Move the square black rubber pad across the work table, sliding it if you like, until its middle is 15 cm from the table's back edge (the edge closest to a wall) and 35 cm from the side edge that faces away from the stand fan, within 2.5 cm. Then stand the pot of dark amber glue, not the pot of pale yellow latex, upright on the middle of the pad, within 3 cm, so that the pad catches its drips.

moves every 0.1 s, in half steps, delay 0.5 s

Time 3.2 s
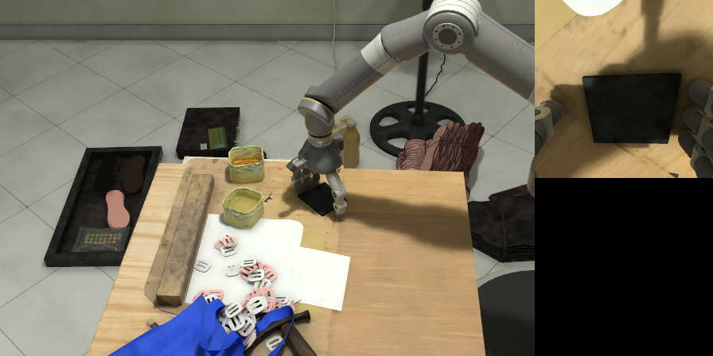C540 R512810601501600499448502586127t500424676i530575678m500575678r470574678e577674571

R501500499
R501498499
hold
hold
hold
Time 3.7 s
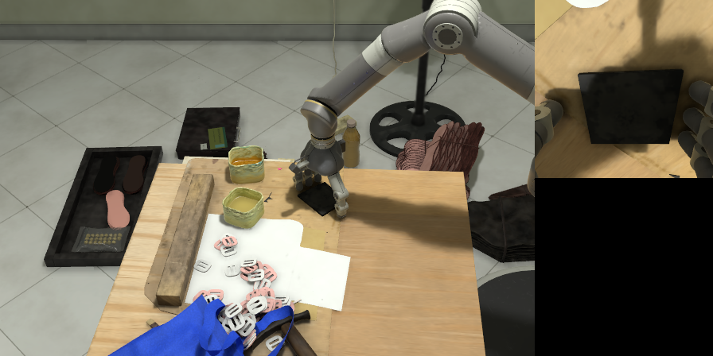C540 R512812602500600500448500586127t500424676i530574678m500574678r470574678e576674572

hold
R504500493
R511500483
R521500470
R530500460
R540500444
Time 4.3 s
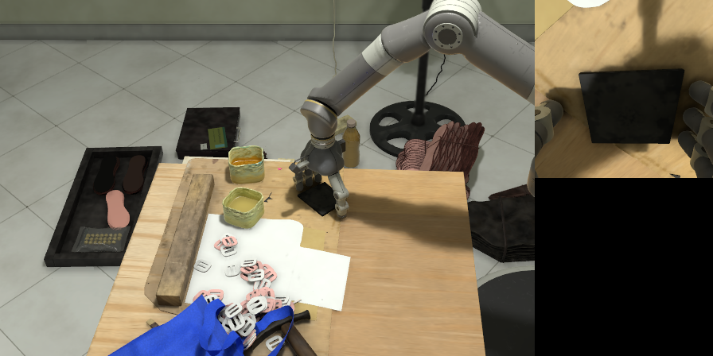C540 R513812602500600500448501586127t500424676i530574678m500574678r470574678e577674572

R545500433
R550500426
R551498421i500499500
R551498418499502499500
R548500418499504499500
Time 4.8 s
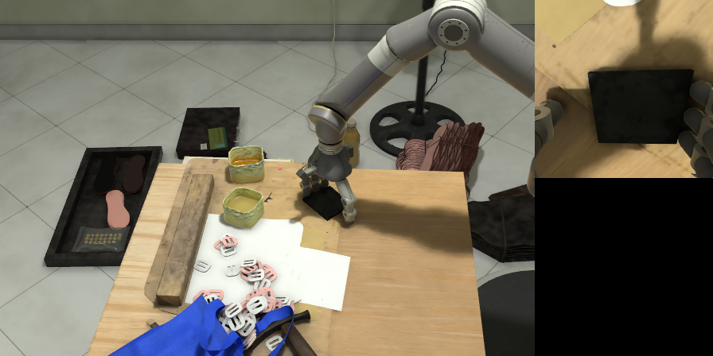C540 R518812594500600500448500586128t500424676i530575678m500575678r470575678e578670569

R547502417499506499500
R544500414500508500500
R541500414500510500500
R541500414499510499500r500498500
R539500416499510499500
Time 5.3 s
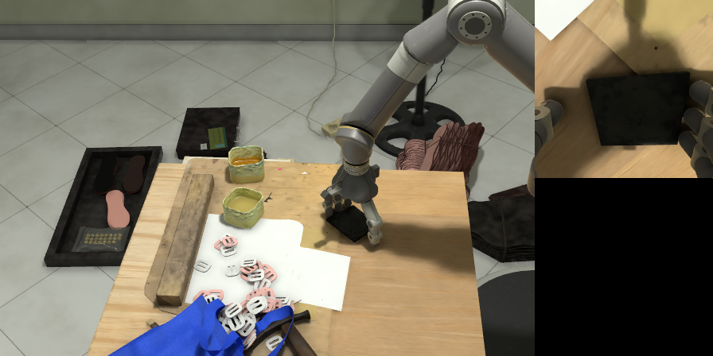C540 R533812571500600500450500586128t500424676i530574678m500575678r470575678e584659555

R537500413499510499500r500497500
R536500410499510499500
R534500413500510500500
R532500415500508500500r500498501
R529500415499508499500
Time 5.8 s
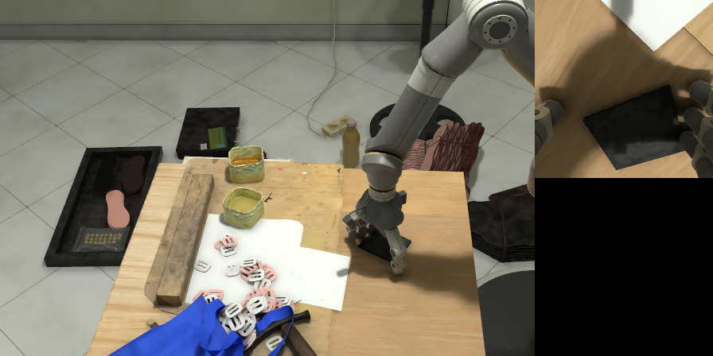C540 R543811549500600500457500590128t500424676i530574678m500575678r470576678e588655543

R525502422497508500500r500496501
R520502433497506500500e512500470
R516500446499506499500r500494501e511500477
R512500459
R508502472497502500500r500494502
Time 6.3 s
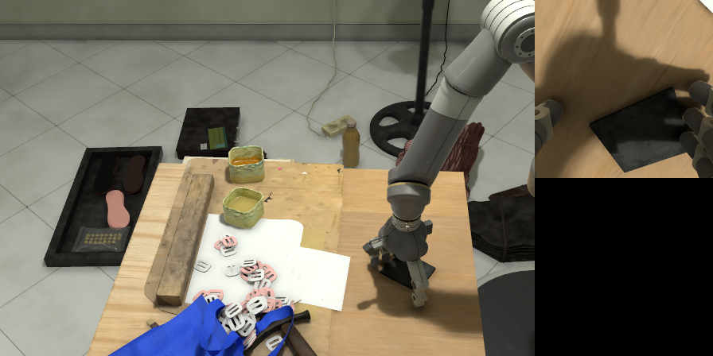C540 R553811525500600500465500594128t500424676i530574678m500575678r470577677e593652527

R505502480497502500500r500494502
hold
Rr500493502
Rm500498500r500492501
hold
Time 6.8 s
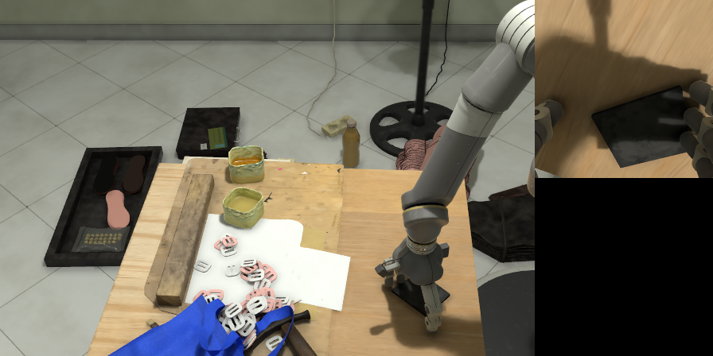C540 R558811510500600500470500595128t500424676i530574678m500575678r470576677e598652516

R499500499
R499494499r500493501
R500488500499502501500
R500484503499514501500r500496501
R500484506499530499500m500501500r500502500
R503488511499550499500r500505499
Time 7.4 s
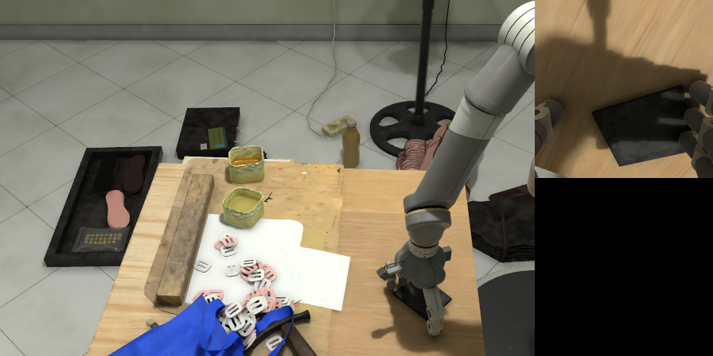C540 R558811508500600500471500596128t500424676i530574678m500575678r470575678e598652515

R503492514500566500500
R505494515500576500500
R506498517499582501500r500502500
R506502520499582501500
R505502518501578501500
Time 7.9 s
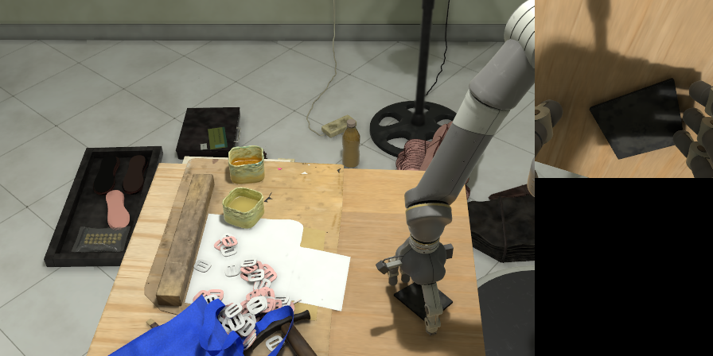C540 R558808508500600499482501598127t500423676i530574678m500574678r470569679e601650515

R504506513501562501500
R504510510500544500500
R502514507500526500500
R500518503500512500500
R500516500
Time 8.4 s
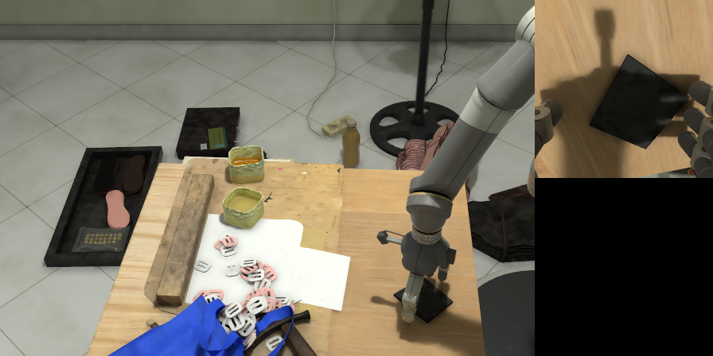C540 R560807513499600498553502585128t500424676i530574678m500575678r470574678e604649511

R500514500
hold
hold
hold
hold
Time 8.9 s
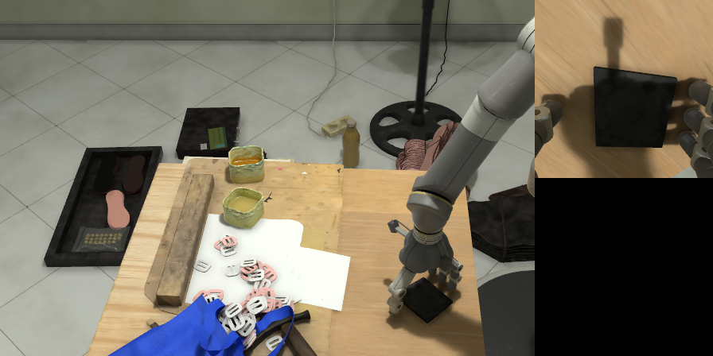C540 R560811515498600499581502558128t500424676i530574678m500575678r470575678e603652507

R496500499
R489500495
R480500489
R471500486
R469500486
R471500486
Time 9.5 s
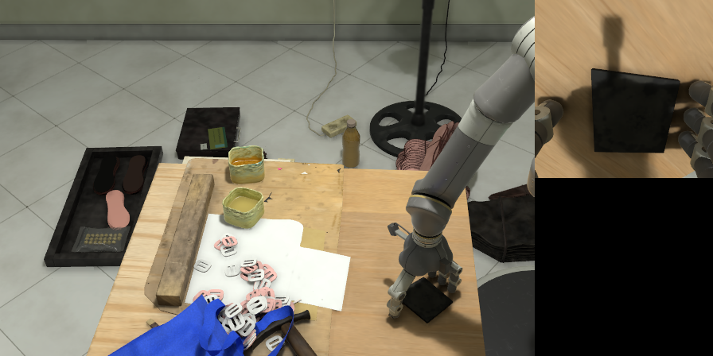C540 R560812515498600499581502559128t500424676i530574678m500575678r470575678e602653507

R479500491
R487500496r500499500
R494500497
hold
hold
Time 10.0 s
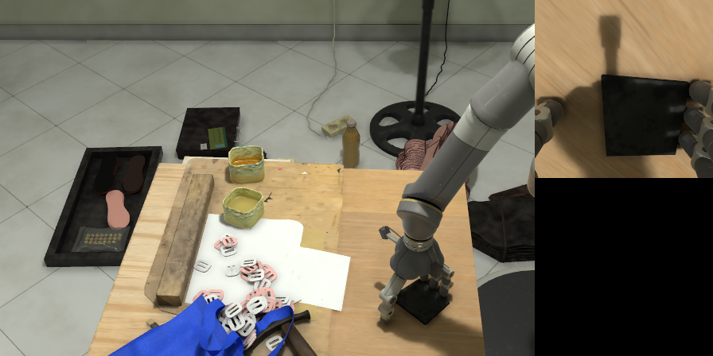C540 R554812512498600499581502559128t500424676i530575678m500575678r470575678e600656504

Rr500498500
R499498501t500504500i500496500m500495500r500499500
R497486503i500495500
R496472507t500504500i500495500m500495500
R488458521t500503500i500495500m500495500r500501500e516476518
